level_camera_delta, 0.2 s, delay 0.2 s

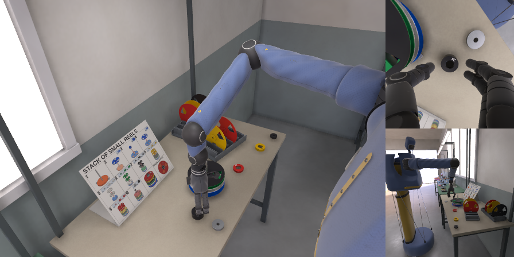R -12 957 794, 0 100 -1, 14 -1 -99, 70, tips 0 -46 177, 15 46 178, -15 46 178. Base. Camera 1040, -3 58 81, 100 4 0

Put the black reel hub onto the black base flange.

R488538500500500500501t500500500i500499500m500500500 B500500500
